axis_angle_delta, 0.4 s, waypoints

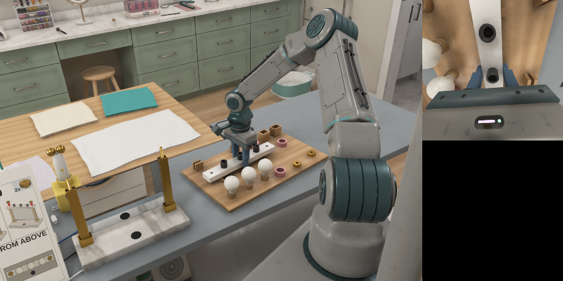R 544 -231 43, 0 0 -100, 99 -15 0, 39. Camera -158 560 759, 62 -59 -51, -71 -70 -5

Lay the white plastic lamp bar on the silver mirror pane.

position: 2.0 2.6 6.6; rotation: 0.98 -0.20 -0.08 0.5; gripper: 2.9
